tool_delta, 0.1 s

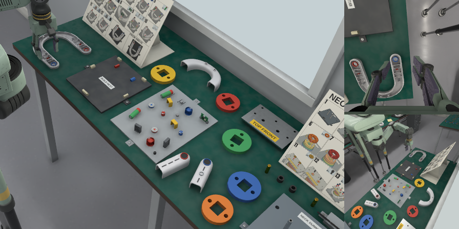R -376 999 1233, 0 100 -1, -81 -1 -59, 57. Base. Camera 1093, 7 73 68, 99 -10 0

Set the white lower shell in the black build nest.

R453488527501498489500 B500500500
